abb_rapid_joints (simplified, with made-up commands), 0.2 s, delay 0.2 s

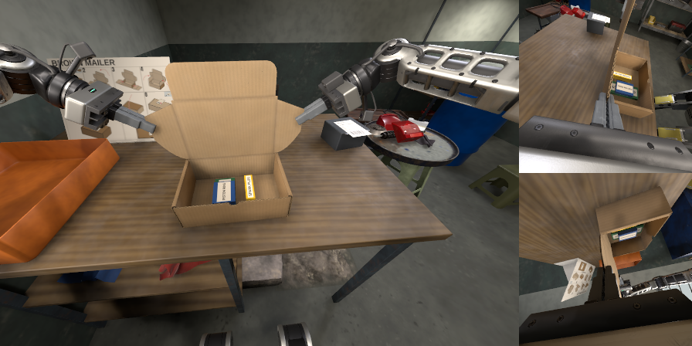R joints 102 48 -99 76 -32 68 -69, 530 -147 185, 3 82 -58, -100 4 0, 2. L joints 100 57 -93 77 -36 73 -69, 518 214 185, 8 -81 -58, -100 -10 1, 2. Torso joints 294. Base. Head -5 42. Camera 124 -7 374, 74 -7 -67, -9 -100 0
T_ROB_R: MoveAbsJ [102.4,48.4,-98.6,76.3,-32.2,67.8,-69.4], v10, fine, tool0;
T_ROB_R: g_MoveTo 1.7;
T_ROB_L: MoveAbsJ [99.7,57.4,-93.3,77.3,-35.7,73.2,-69.5], v10, fine, tool0;
T_ROB_L: g_MoveTo 1.7;
Set_torso [294.1];
Set_base [0.0,0.0,0.0];
Set_head [-5.0,42.0];

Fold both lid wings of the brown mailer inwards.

T_ROB_R: MoveAbsJ [112.2,58.9,-107.5,101.9,-46.7,41.9,-40.5], v600, fine, tool0;
T_ROB_R: g_MoveTo 0.0;
T_ROB_L: MoveAbsJ [108.0,69.4,-100.8,103.0,-49.9,48.6,-41.5], v600, fine, tool0;
T_ROB_L: g_MoveTo 0.0;
Set_base [-0.1,-0.1,0.0];
Set_head [-5.0,41.9];
